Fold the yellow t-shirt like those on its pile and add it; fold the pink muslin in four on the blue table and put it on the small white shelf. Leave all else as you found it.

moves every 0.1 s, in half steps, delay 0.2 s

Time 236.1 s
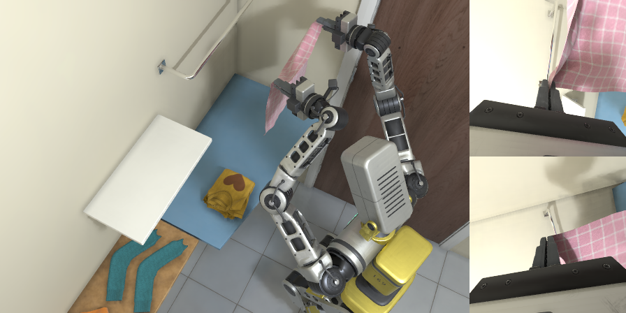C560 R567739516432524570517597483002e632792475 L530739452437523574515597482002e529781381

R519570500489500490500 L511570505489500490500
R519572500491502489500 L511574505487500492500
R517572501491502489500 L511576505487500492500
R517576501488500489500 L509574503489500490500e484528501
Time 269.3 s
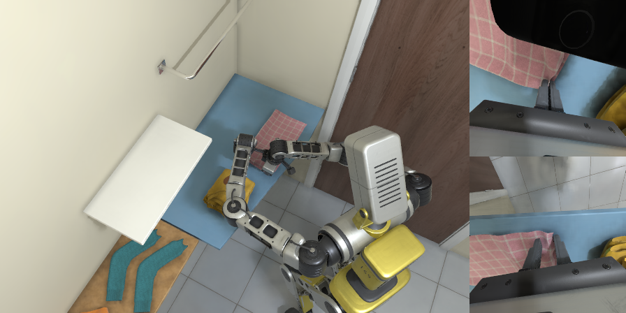C560 R535888460491599512452506412020e610850457 L512888475505597525454525415002e500833390

R504502507
R503502505502500499496
R502502506
R502502506502500499497
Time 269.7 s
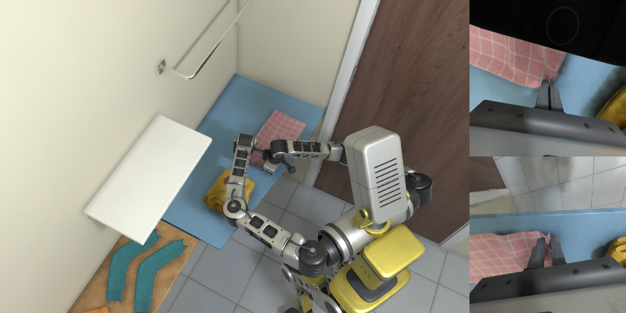C560 R536888461492599513452508412010e610850458 L512888475505597525454525415002e500833390

hold
R502502503502500499495
hold
hold
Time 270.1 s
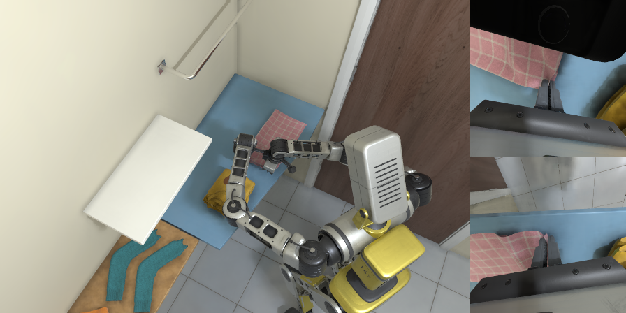C560 R536888462492599514452509412003e611850458 L512888475505597525454525415002e500833390

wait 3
R501496502503500498500 L498496501
R502486503505500497500 L499488503
R501478502508500497500 L501478504502500499500
R501472502509500496500 L502472503
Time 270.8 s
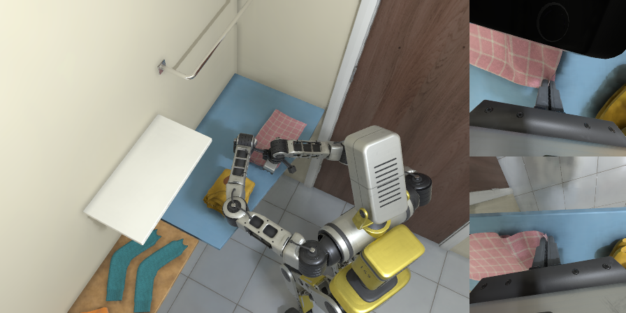C560 R536888463493598516452511413003e610850458 L512887475505597525454524415002e500833390

R501470502511500495500 L502470503502500499500
R501468502511500495500 L503470505502500499500
R502470503511500495500e491474504 L503470505502500499500
R502472503511500495500e493468507 L502472506502500499500
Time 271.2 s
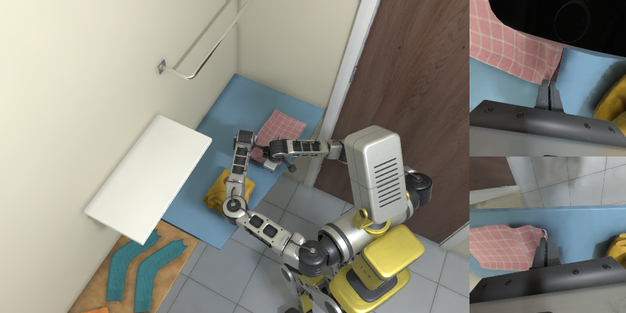C560 R537882463496597523453519414003e609847459 L512881476506596526454526415002e500831390

R502476503509500496500e494474506 L501476504502500499500
R501480502507500496500e495478503 L501484502502500499500
Re497484502 L501490502
R500496500
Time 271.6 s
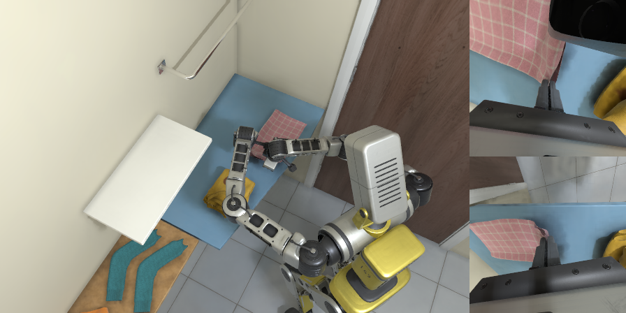C560 R537876464499595530454526415003e607841460 L513876477507596527454527415002e500828391

hold
hold
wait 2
R500494500503498501500 L500494500502500499500
R501486502e503484508 L501486502503500498500
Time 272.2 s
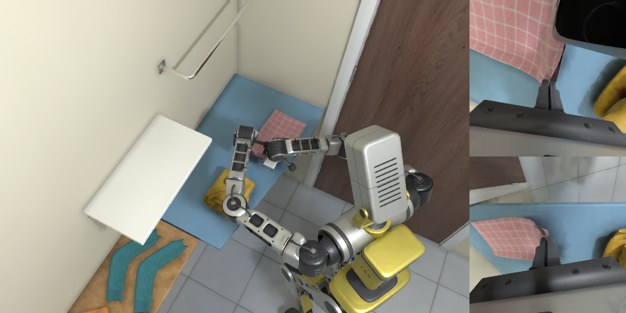C560 R537875464500595531454527416003e606839460 L513875477507596527454527416002e500828391

R502480503504500499500e498474508 L502480503503500498500
R502480503506500498500e500474507 L502480503503500498500
R502478503506500498500e499474506 L502478503505500497500
R502476503506500498500e498476504 L501476502506500498500
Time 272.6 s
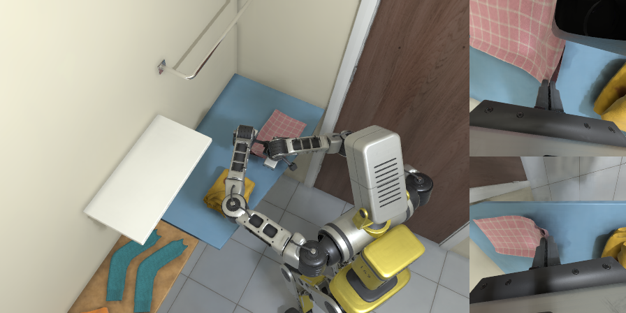C560 R537873464499594533454529416003e606836461 L513873478508595529454529416002e500827390

R502472503505500497500e497474502 L502472503506500498500
R502470503506500498500e498470504 L503472505507500496500
R503468505508500497500e498464504 L503468505507500496500
R505468504508498497500e502456506 L503466505507500496500
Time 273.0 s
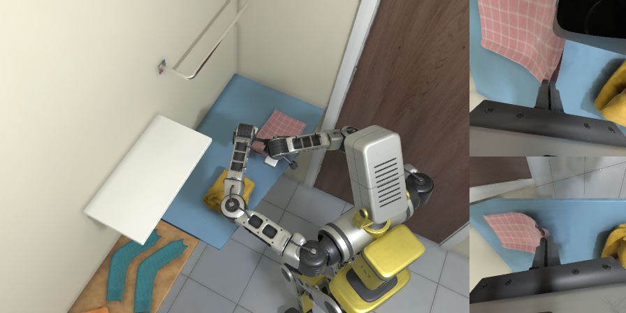C560 R538868465500593537455533417003e606831462 L513868478509594532455533417002e499825389

R503464505508498497500e497452502 L503464505507500496500
R504462507509500496500e498450501 L503464505508500495500e496492498
R504460507509500496500e499450498 L504460507511500495500e494488494
R506458506509500496500e501448497 L504458507511500495500
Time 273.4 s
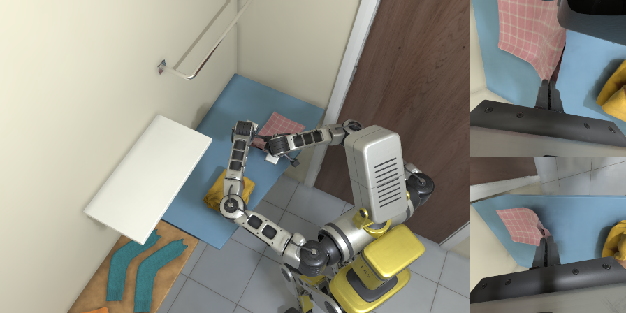C560 R538860466502590543456539419002e606822463 L514860479512592537456539419002e498823388

R507452507511498495500e498446494 L506452506511500495500
R507450507513498494500e498440489 L507452507512498492500
R507450507513498494500e502442489 L507448507512498492500
R508446509513498494500e503442486 L507446507513498494500
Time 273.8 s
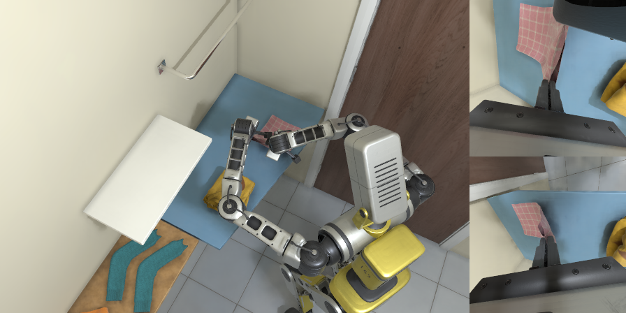C560 R540851467504587549458546422002e606811462 L515851481516588544458546422002e497820387

R508446509513496494500e505444485 L507446507513498494500
R508448509513496494500e505444482 L506448506513496494500
R507450507513496494500e507446481 L507448503513496494500
R509450506513496494500e508448480 L507450503513496494500
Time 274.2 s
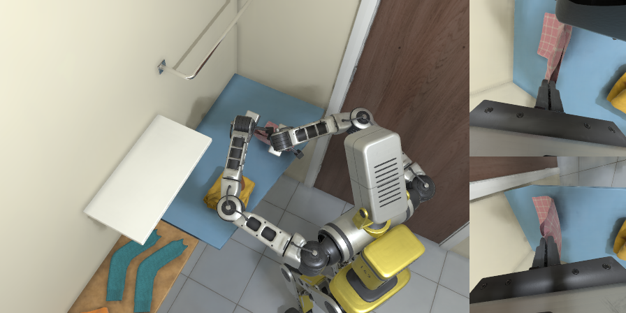C560 R541841469507582557461554426002e606798459 L517841482519584551461554426002e496818386

R509448506511494495500e511450481 L506450501512494492500
R509450506510492493500e516450480 L507450500511492495500
R510450508511490495500e518450481 L506450498511490495500
R510452508511488495500e522454483 L505454497511488495500
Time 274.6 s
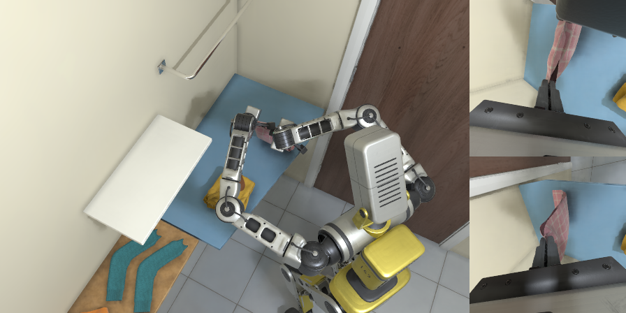C560 R543829471508576565467563430002e608787455 L518829483521577560467564430002e495815384

R510456508509486496500e525464491 L504458495509486496500
R510462508508484497500e526474500 L507462496508484497500
R513470508508484497500 L507470496508482497500
R511476510506482498500 L506476494506482498500
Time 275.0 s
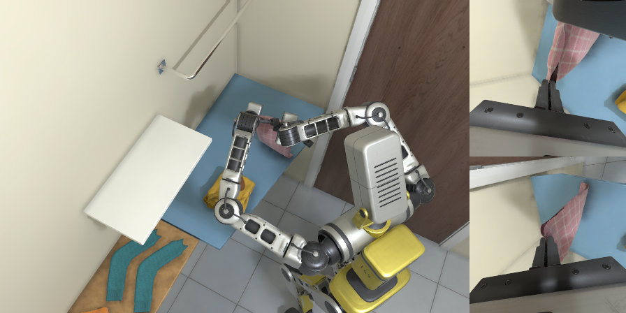C560 R545820472505571570474569433002e613777452 L519820482519572567474569433002e494812382

R512480511506478498500 L505480489506478498500
R514482515506472498500 L508482487506472498500
R513484516504468499500 L509484485504468499500
R513486516504466499500 L509484485503466501500
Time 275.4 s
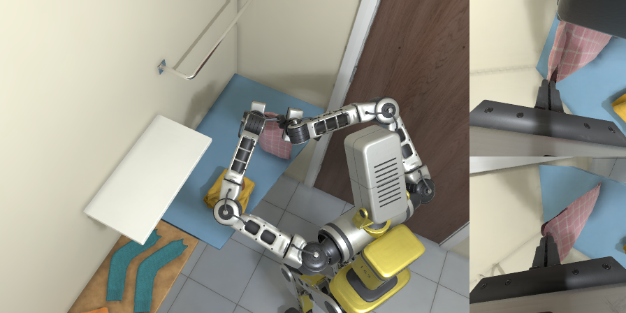C560 R548813474495567574485573433002e620774454 L521813480509568573485573434002e493810380

R511486517504466499500 L511488483503466501500
R511488517504464499500 L512490482503464501500
R508490516503464501500 L512492482503464501500
R508494516501466502500 L514492481503464501500
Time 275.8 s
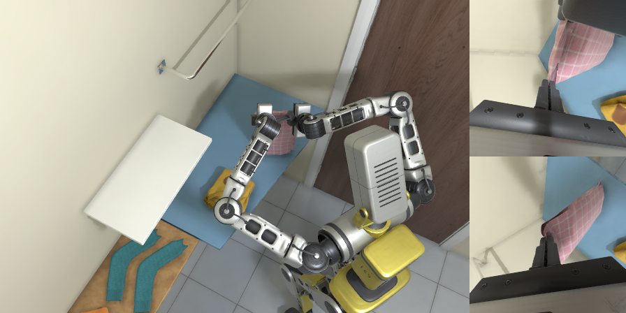C560 R550811477479564574500575434002e632774460 L522810477493566575500575434002e494806380

R507496514500468500500 L515496483502466499500
R508498512500468500500 L515498483500468500500
R507500510500470500500 L516500485500470500500
R507500510500472500500 L519500485500472500500
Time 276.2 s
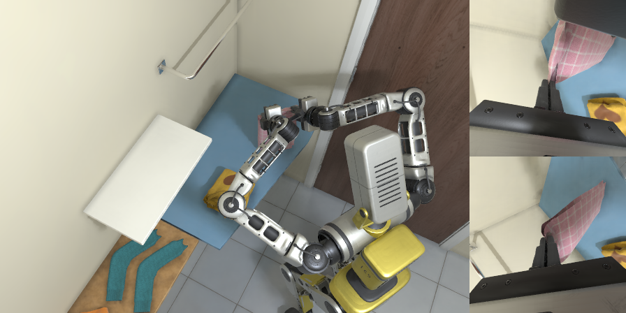C560 R552809481461563567516576438002e644777466 L525808473473564572516577438002e497801384

R505500508500474500500 L517500486500474500500
R505500508500474500500 L517500486500474500500e526478521
R504502507500476500500 L517502486500476500500e527470516
R504502507500476500500 L517500486499476498500e528462510
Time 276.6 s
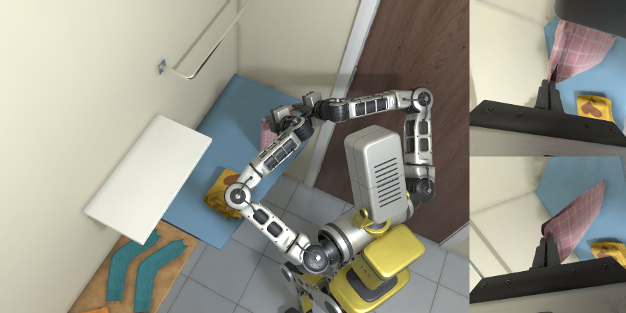C560 R553808483447563557529577443002e653782469 L529808470458564565529577443002e502798389

R505500504502478499500 L517500486499478498500e530460509
R505500504502478499500 L518500488500478500500e529462507
R505500504500480500500 L517502489500480500500e528468510
R503502505500482500500 L516502492500482500500e527476511
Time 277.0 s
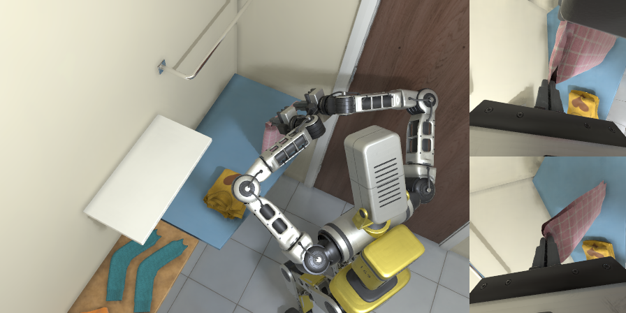C560 R554809484437563545540577450002e659787471 L533808467447564555540577450002e508790392

R502502503500482500500 L515502490500482500500e525480510
R502502503500484500500 L515502490500484500500e527480509
R504500502500486500500 L514502493500486500500e524482508
R503502501500486500500 L513502494501486497500e523482506
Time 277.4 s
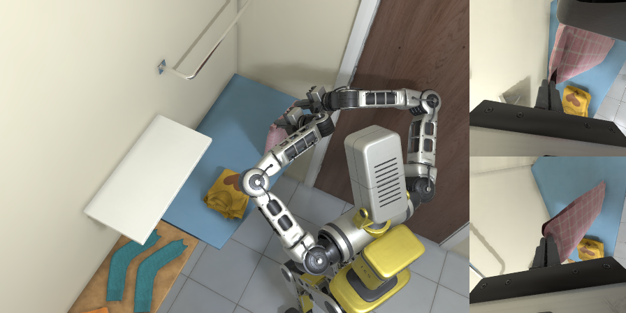C560 R555809485431563536547577457002e663790472 L537809465439564547547577457002e514784394

R503502501500486500500 L513502494501488497500e522484505
R501502502502490499500 L510500493500490500500e519486504
R500500500500494500500 L507502496500494500500e512492504
R500500500500498500500 L502500499500496500500
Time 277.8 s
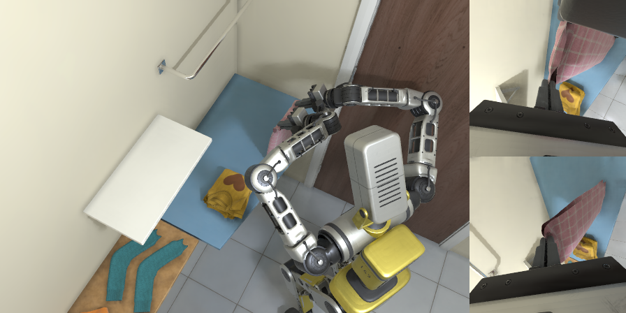C560 R556809485428563530551577461002e665793473 L539809463436564542552577461002e519781395

hold
hold
hold
hold
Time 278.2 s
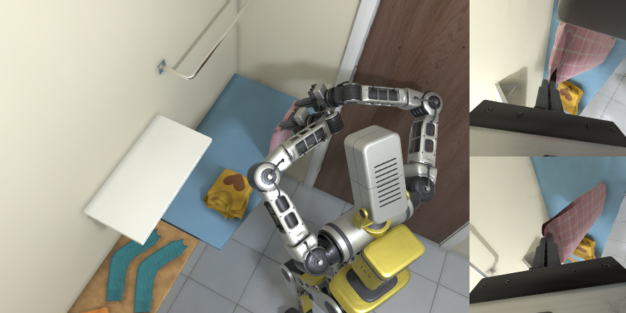C560 R556809486427563527553577463002e666793473 L540809463434564539553577464002e521780396

hold
hold
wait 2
R500504500 L502504499
R502510499500498500500 L502510499e502492496
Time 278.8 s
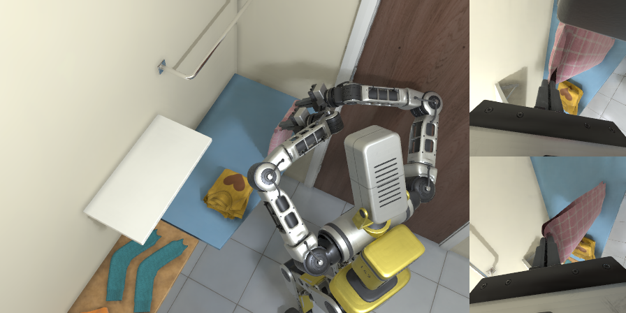C560 R556809486427563527553577463002e666793473 L540809463434564539553577463002e521780396

R502514499 L503512498500498500500e506488494
R502514499500498500500 L503512498e507488496
R500514500 L502514499500498500500e505492497
R498514501500498500500 L500514500e505492497
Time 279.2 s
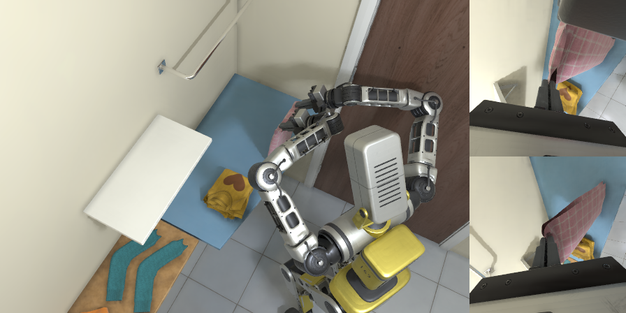C560 R556811485427563526553577464002e666794473 L541811462434564538553577464002e521778395

R497514502 L497514502e502494496
R492514505 L492514505e501492494
R483512511 L483512511e502490492
R475512516 L475512516e501490490
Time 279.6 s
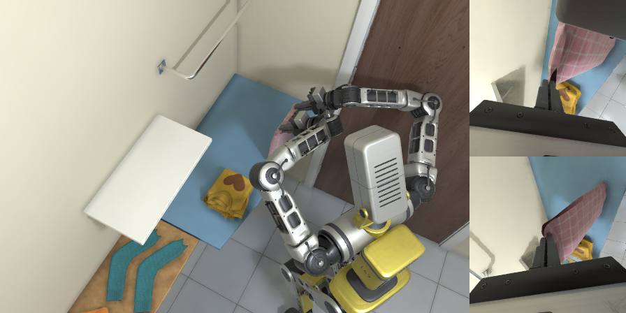C560 R556814486427563526553577464002e666795474 L540814463433564538553577464002e522777395

R469514523 L468512521e494498494
R466516525 L467514522e490508499
R468518524 L468518524e488514503
R468520521 L468522524
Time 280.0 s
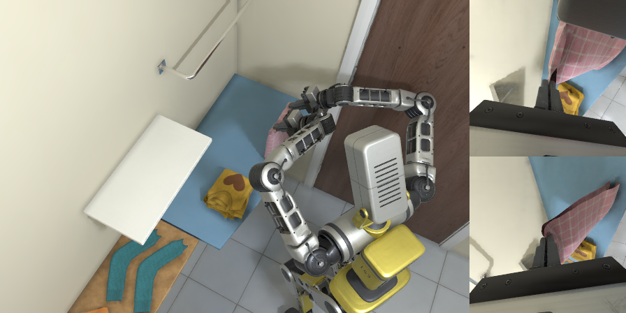C560 R550817490427563525554577464002e662796475 L535817466433564538553577464002e522775393

R467524522 L467526522
R466528525501500497500 L465528523499500498500
R466532525 L465532523
R465532523499500498500 L466532525
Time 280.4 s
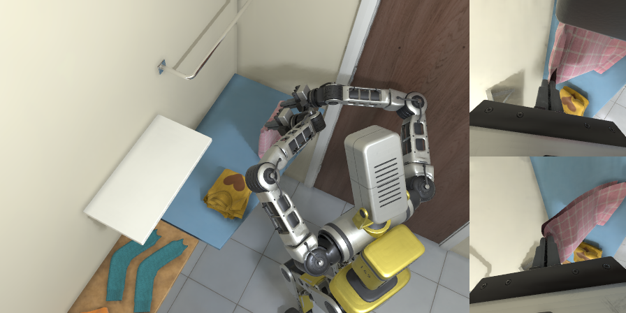C560 R543822494427563525554576464002e655798476 L528822471433564538554576464002e520779394

R468534521 L468534521499500498500
R471534521 L468534521
R473536520500500500500 L470536520
R472538519e468510499 L473538520
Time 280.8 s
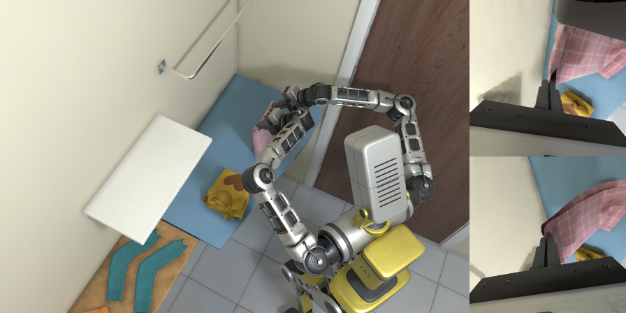C560 R536829499428565525555575464002e647802477 L520829476434566537555575463002e517784396

R473536518499500498500e470512498 L476538518501500497500
R477536515e473516499 L477536515
R479536516 L478536514
R481534515 L480534513
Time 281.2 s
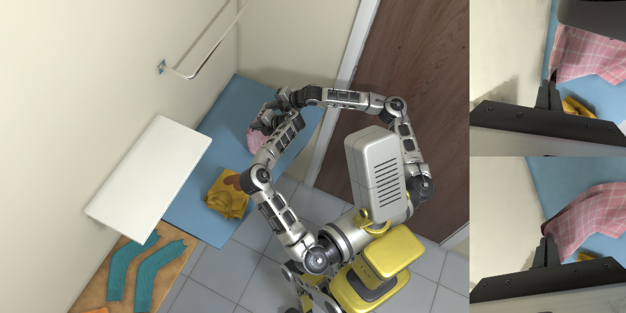C560 R530836503428565524555575463002e641805477 L515836480435566537555575463002e515789398

R483532511 L483532511499500498500
R485528510499500498500 L485528510
R487526509 L487526509
R488524508 L488524508
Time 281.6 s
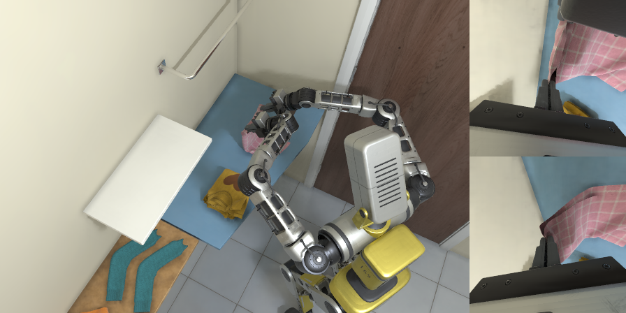C560 R526844506428565524556575463002e636809477 L511843483435567537556574463002e514794399

R491522508 L492524505499500498500
R492520505501500497500 L494520506
R493518504 L493516504
R495514503 L493514504
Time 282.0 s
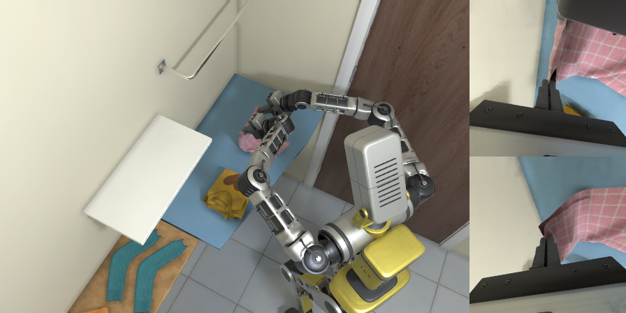C560 R524849508429566524556574463002e633812476 L508849485436568536556574463002e514797401

R497508502 L497508502
hold
hold
L500500500
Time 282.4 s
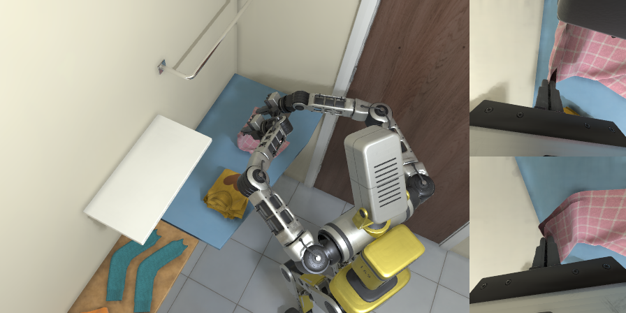C560 R522852508430567524557573463002e631814476 L507852485436568536556574462002e514799401

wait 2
R506502498499500498500 L506504498499500498500
R512506497 L511506495
R517508493499500498500 L517508493
R519510492498500497500 L519510492
R521512491497500495500 L521512491
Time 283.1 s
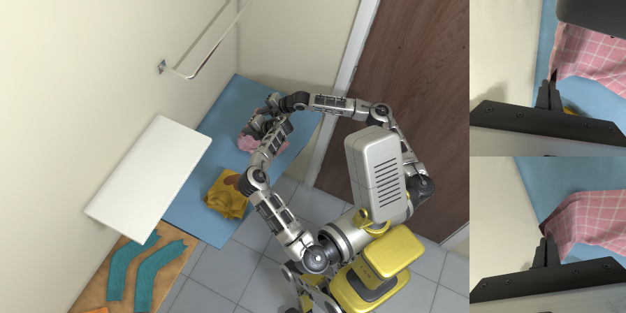C560 R524853508430568524558573462002e632814476 L508853485436568536557573462002e514799401

R521512491497500495500 L522512490501500497500
R523514492498500494500 L525514491
R528516491497498492500 L529516490
R529518490496498491500 L531518489499498498500
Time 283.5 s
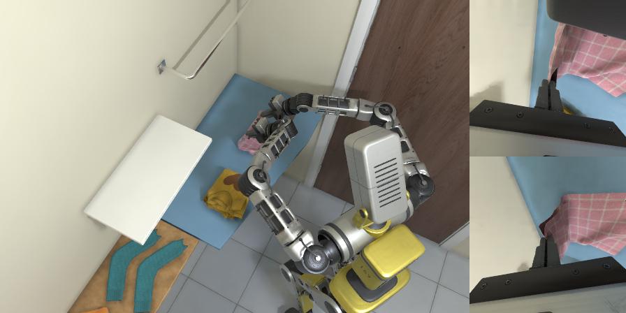C560 R528855506432570523559570461002e635814477 L513855483437568536557573462002e514800402

R531518492495500492500e517494503 L531518489
R529518490496498491500 L532518491499498496500
R531520492495498489500 L534518490499498496500
R533524492494498487500 L537520490499496496500
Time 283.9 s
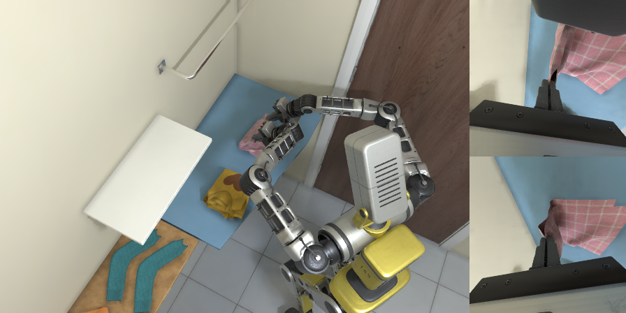C560 R534859504436574520564566460002e640814478 L519858481437569536559572463002e515801403

R533524492496498486500 L537524490
R534524494496496486500 L538524492499496496500
R533526495495496484500 L538524492499496496500
R534528494495496484500 L538524492499496496500e522506515
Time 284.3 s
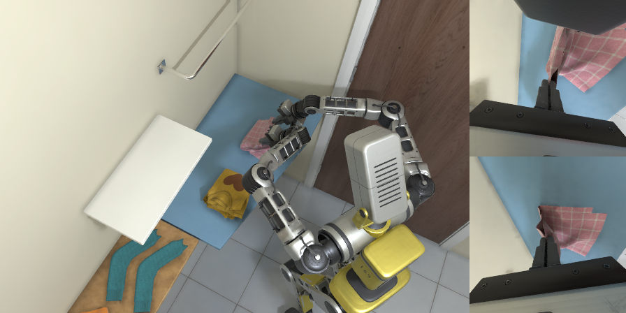C560 R541863503443580517570559459002e643813478 L527863479439571534561570464002e518803406

R534528494496498483500 L538526492499498496500
R533530495496498483500 L536526493501498494500
R530532495496496483500 L536528493501498494500
R531534496495496484500 L534528494501498494500
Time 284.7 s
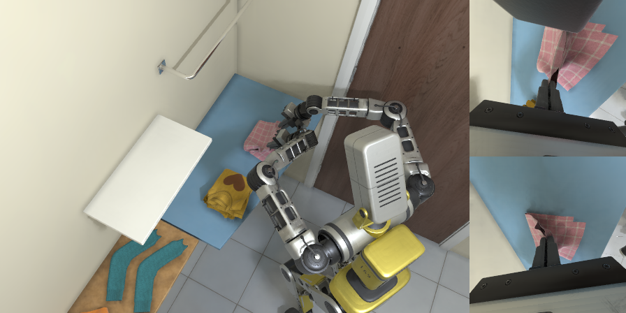C560 R548869502452587513577549459002e645814479 L535868477440573533564568465002e522805409

R531532496495498484500e500500500 L534528494501498494500
R528532496497498485500 L530526495501500494500
R526530495498498487500 L530526495499500496500
R524528496498498487500 L526526495499500496500
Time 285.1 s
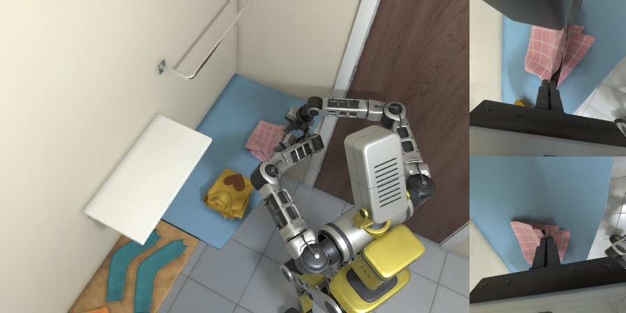C560 R555876501462592509583538459002e645815479 L542874476443575532568566467002e525808411

R522526497498500489500 L523522495499498496500
R518526495499500491500 L520520494
R517524496500500493500 L519518497501500497500
R515520497500498493500 L515516497501500497500
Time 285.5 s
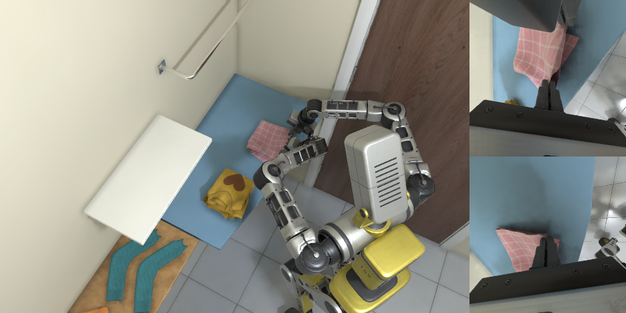C560 R560882500470595507586530459002e645816479 L548879475445577532570564467002e527812413

R512518497 L512516497
R511516498499500496500 L512514497501500497500
R509514499499500496500 L511510498
R504508499 L504506499499500498500
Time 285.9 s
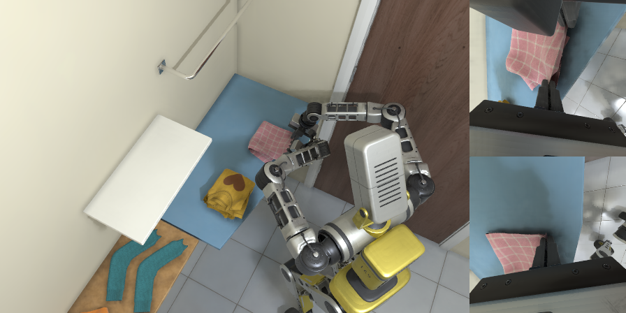C560 R563886499474596507588526460002e646818479 L552883474446578532571563467002e529814414

hold
hold
hold
hold
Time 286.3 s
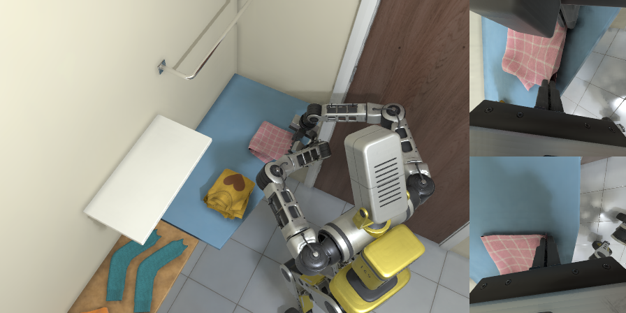C560 R564888499476597507588524460002e646818479 L553884474447579532572562467002e530815414

R500502500503502501500
R498502501506502501514
R497502502505500504506
R495502503503500505505
R494502502
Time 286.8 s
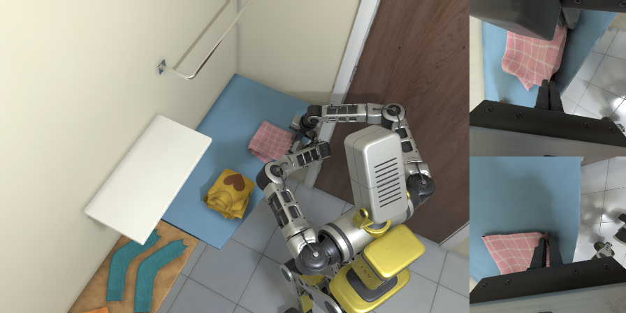C560 R564888499475596509588527460016e646818479 L553884474447579532572562467002e530815414

R495502503499500498507
R493502504496500493500
R495504503495500489505
R492502503496500491500
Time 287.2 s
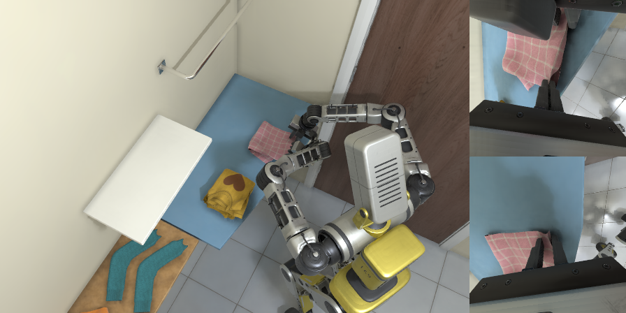C560 R563888499475596510588527460018e646818479 L553884474447579532571562467002e530815414

R492502503496500491504
hold
R496502501498500497500
R500502500
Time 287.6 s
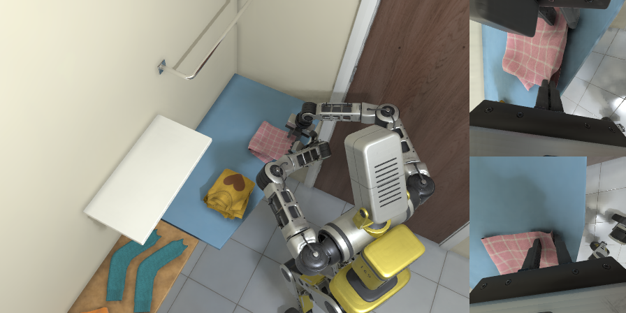C560 R562888500482598506589519459027e640818478 L553884474447579532571562467002e530815414

hold
hold
R503502498502498503492e510492501
R505502497503500505490
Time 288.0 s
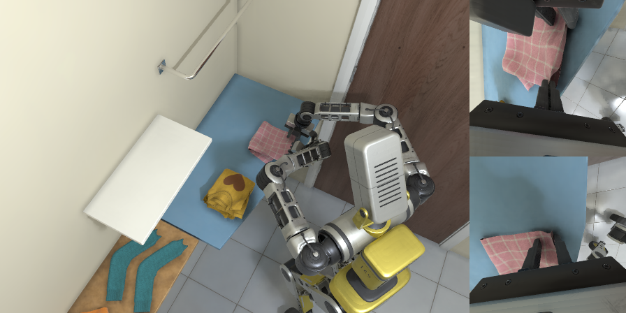C560 R562888500483598506589517459027e639818478 L553884474447579532571562467002e530815414

R506502498502500503497
R504504499498500497500
R503506501493500486500
R500506500491500479506
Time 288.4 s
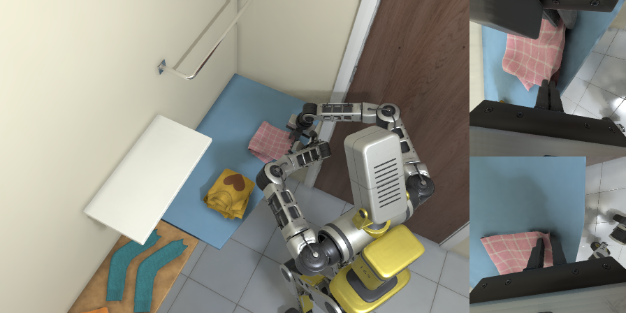C560 R563888500481598507589520459015e641817478 L553884474447579532571562467002e529816414

R497504502492500484500
R495504503493500490509
R493502504
R492502503499500498504
